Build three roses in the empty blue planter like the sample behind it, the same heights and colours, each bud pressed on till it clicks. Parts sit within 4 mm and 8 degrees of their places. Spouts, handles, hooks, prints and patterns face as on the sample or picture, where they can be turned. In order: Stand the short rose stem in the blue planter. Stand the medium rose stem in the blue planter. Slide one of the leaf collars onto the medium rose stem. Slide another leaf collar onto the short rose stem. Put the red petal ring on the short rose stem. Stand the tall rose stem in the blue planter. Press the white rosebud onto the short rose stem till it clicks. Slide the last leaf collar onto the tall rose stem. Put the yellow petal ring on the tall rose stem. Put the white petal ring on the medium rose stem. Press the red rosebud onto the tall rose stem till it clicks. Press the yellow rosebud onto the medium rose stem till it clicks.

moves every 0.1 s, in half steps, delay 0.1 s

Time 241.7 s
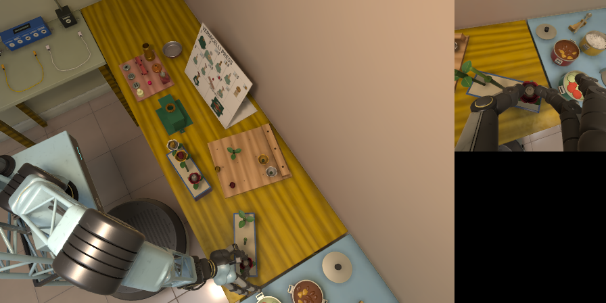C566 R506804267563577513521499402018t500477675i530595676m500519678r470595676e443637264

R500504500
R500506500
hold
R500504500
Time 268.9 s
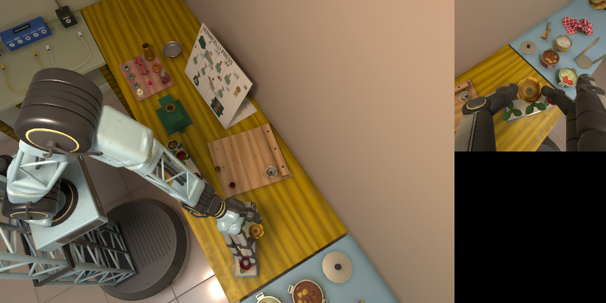C566 R513772288561576478470496405044t500465675i530601675m500532677r470597676e429612313

R494546464
R496540486
R498528496
R500514500
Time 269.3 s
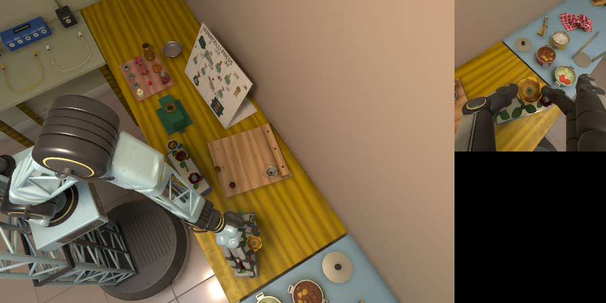C566 R512780283560576478470496405044t500465675i530601675m500532677r470597676e436617307

hold
hold
hold
hold
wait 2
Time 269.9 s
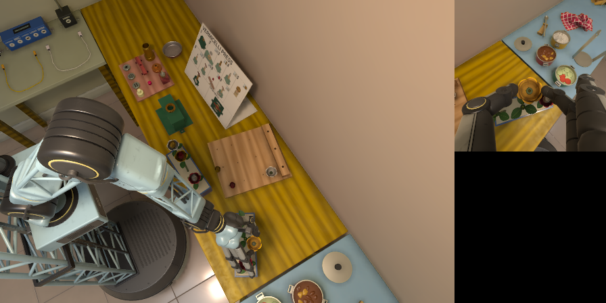C566 R512780283560576478470496405044t500465675i530601675m500532677r470597676e436617307

R498500502
R494500504
R490500506
R490500508
R490500508
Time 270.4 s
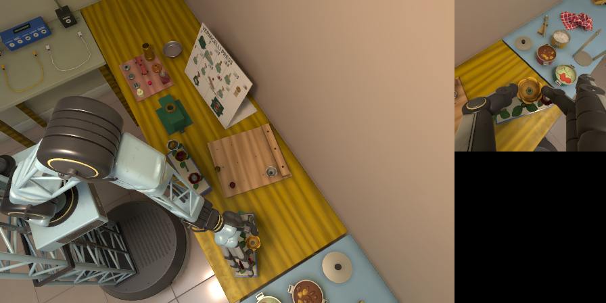C566 R511780284560576478470496405044t500465675i530601675m500532677r470597676e436617307

R492500508
R492500506500502500500
R492500506
R490500508
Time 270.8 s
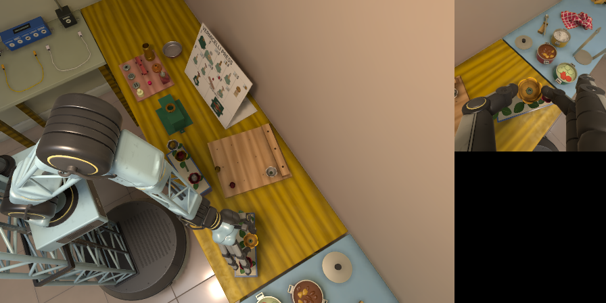C566 R509780286560576477469496405044t500465675i530601675m500532677r470597676e436617309

R490502508
R490502508
R490502508
R492502506
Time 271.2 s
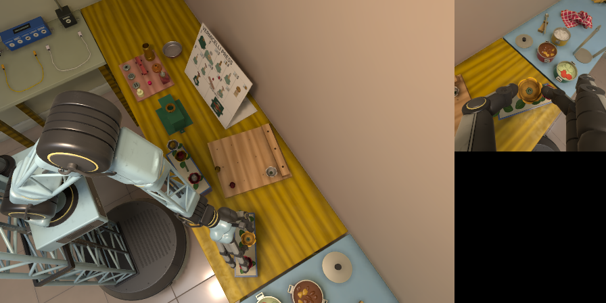C566 R507781287560576477469496405044t500465675i530601675m500532677r470597676e435616310

R492504506
R492506506
R494508506
R496510504
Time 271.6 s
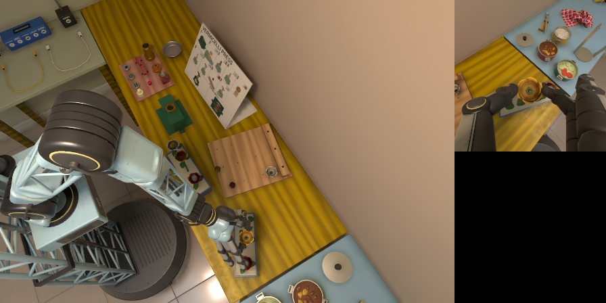C566 R506782289560576477469496405044t500465675i530601675m500532677r470597676e436617311

R498510502
R498510500
R498508500
R500508500
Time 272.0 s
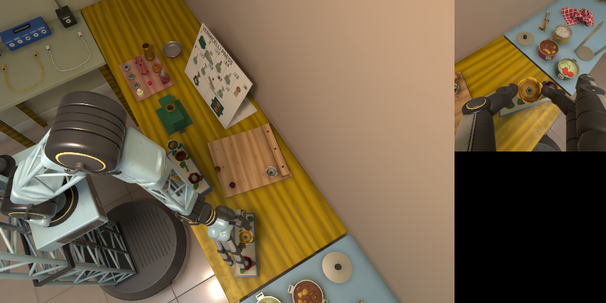C566 R505784289560576477469496405044t500465675i530601675m500532677r470597676e438619311

R500508500
R500508500
R500508500
R500510500
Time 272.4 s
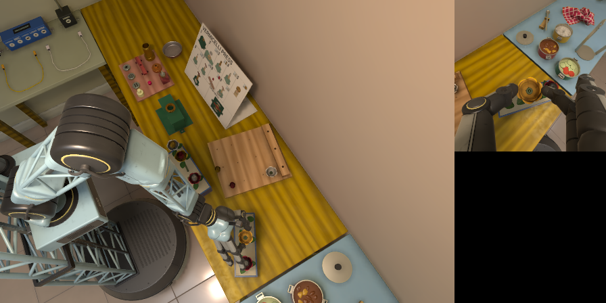C566 R505786289560576477469496405044t500465675i530601675m500532677r470597676e439620310

R500512500e512510506
R500510500
R500506500
R500504498
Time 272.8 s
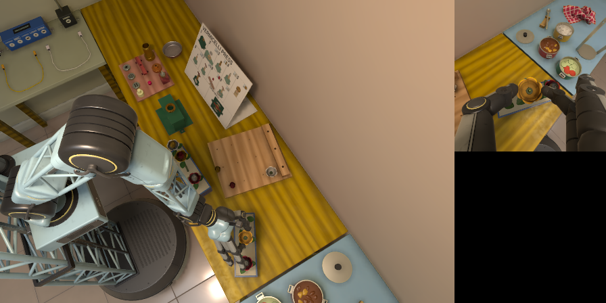C566 R505788289560577477469496405044t500465675i530601675m500532677r470597676e441622311

R500504498
R500504500
R500504502
R500504500
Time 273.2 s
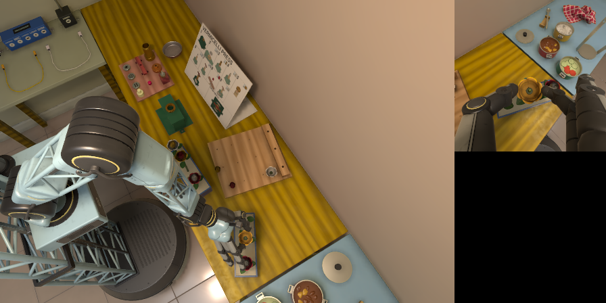C566 R505789289560576477469496405044t500465675i530601675m500532677r470597676e442623311

hold
hold
hold
Rt500504499i500504498m500494499
R500498500t500501500i500501500m500499500
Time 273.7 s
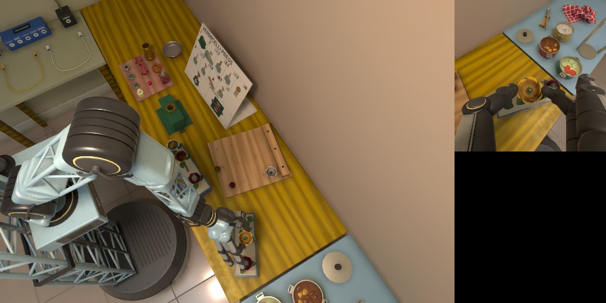C566 R505789289560576477469496405044t500465675i530601675m500532677r470597676e442623311

Rt500499500m500501500
R500498500m500499500
R500492500m500499500
R500482502t500499500i500503498m500500499r500502499
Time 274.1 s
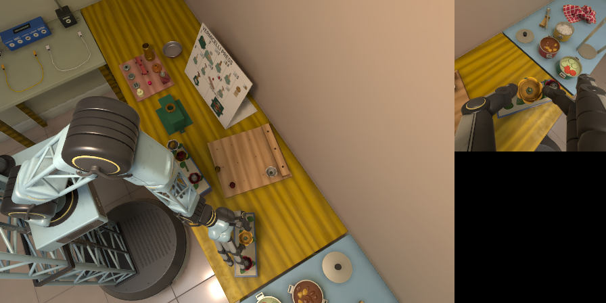C566 R505788289560577477469496405047t500463676i530600676m500534678r470597676e441622311

R502464510t500495500i500507496m500505500r500506497
R508452522t500491500i500508495m500510500r500515491
R520454550500494502500t500490500i500514491m500510500r500519487
R532464578500488502500t500494500i500517487r500517488
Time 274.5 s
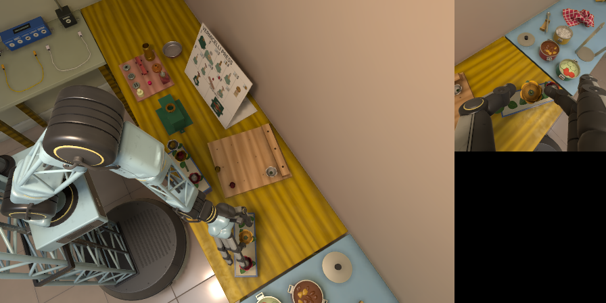C566 R506781292560576478470496405059t500458676i530604673m500540678r470608670e436617313

R540476596500482504500i500513490m500503500r500512491
R542488602500476504500r500507494
R544496602500472504500r500504497
R544506602502470504500i500507495
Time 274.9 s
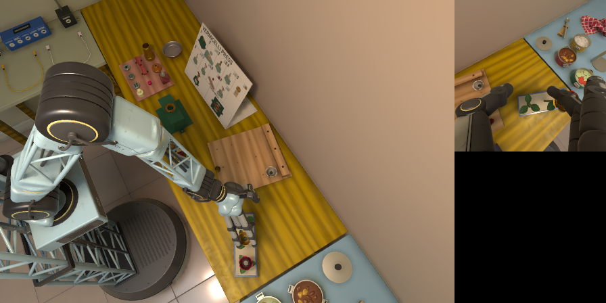C566 R516777315561578488487495401067t500454676i530613666m500545678r470623658e432615324

R542516602502470502500
R542524600502470502500
R542532600502470500500i500505496
R540542596502470500500i500505496
